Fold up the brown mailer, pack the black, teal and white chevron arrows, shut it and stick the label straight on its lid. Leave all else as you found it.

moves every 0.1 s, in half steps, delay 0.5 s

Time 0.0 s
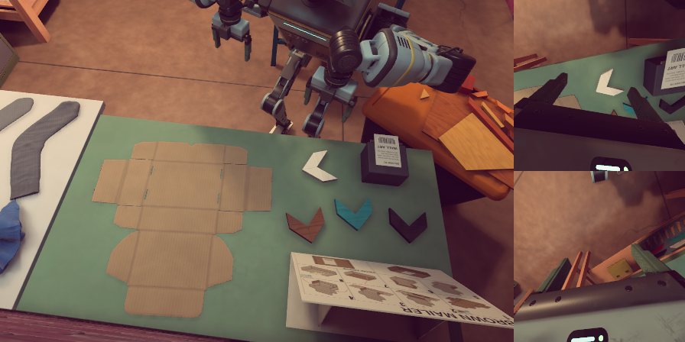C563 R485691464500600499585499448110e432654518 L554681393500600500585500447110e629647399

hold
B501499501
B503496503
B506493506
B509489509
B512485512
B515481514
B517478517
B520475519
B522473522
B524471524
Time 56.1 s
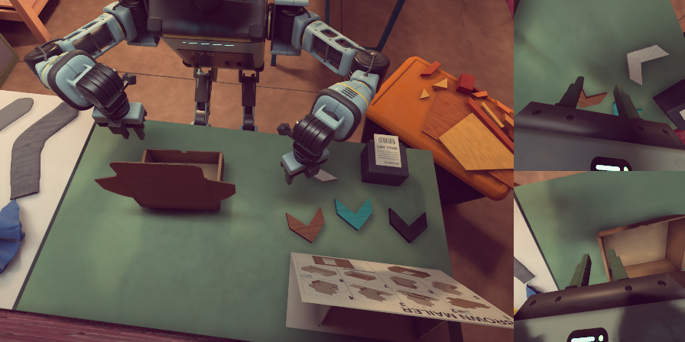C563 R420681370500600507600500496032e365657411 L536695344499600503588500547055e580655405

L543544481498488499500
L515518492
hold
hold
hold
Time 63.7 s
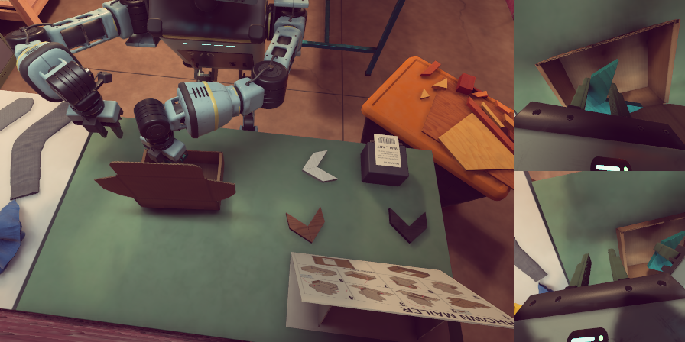C563 R405680371500600507600500496032e355651420 L443700358500600500585500447034e512654393

L500534500500500500514
L500514500
hold
hold
hold
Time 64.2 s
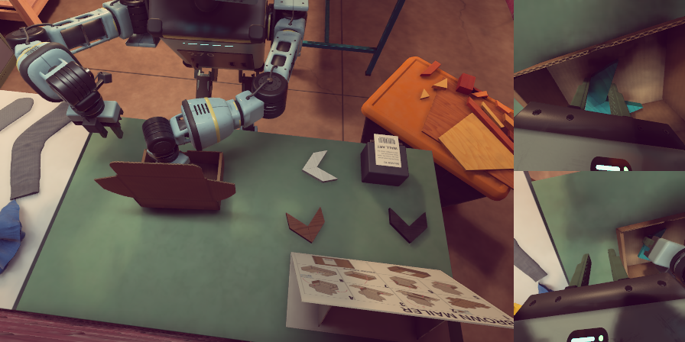C563 R405680371500600507600500496032e355651420 L443718358500600500584500446034e513664391

hold
L501448498
L505398498
L529384496496494500500
L560406491494488499500
L590438484494482499500
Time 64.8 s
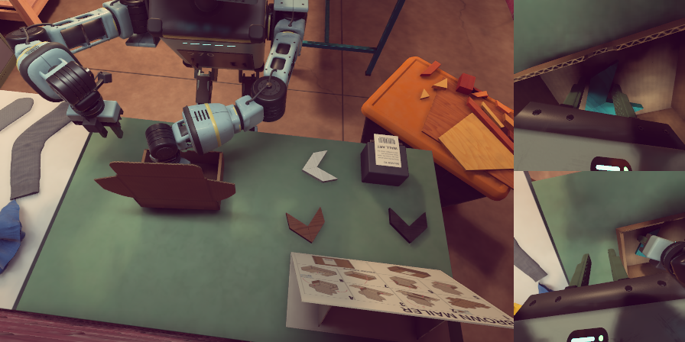C563 R405680371500600507600500496032e355651420 L443723359500600500584500446048e513667391

L612470481494476499505e609478495
R500500500 L621486479491474500500e614484500
L621488479491474500500e614490509
L621492481492476498500e606494516
L621486479491476500503
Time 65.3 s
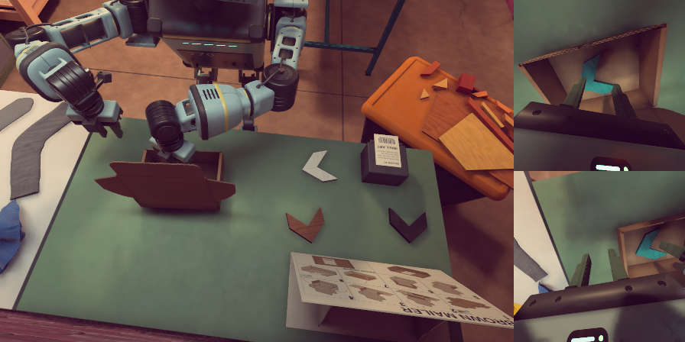C563 R405680371500600507600500496032e355651420 L451699357500600497588498452048e519655391

L623490480492476498500
L621486479490474497500
L621486479490474497500
L623488480491474500503
L621490479491476500500
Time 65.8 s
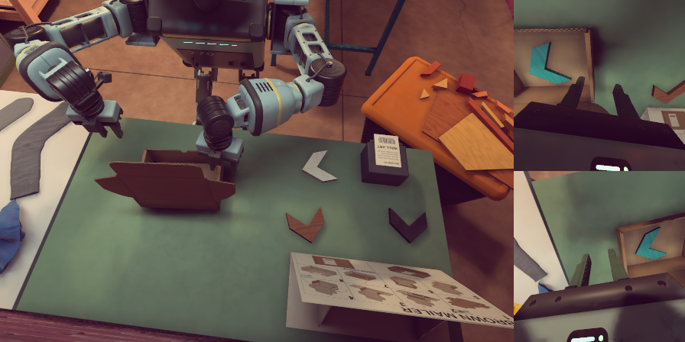C563 R405680371500600507600500496032e354650420 L484695351502599488596495474056e549651392

L623488480489476499500
L621488479490476497500e560500542
L621490479492474498500e554498544
L622498477491474500500
L622506477489474499500
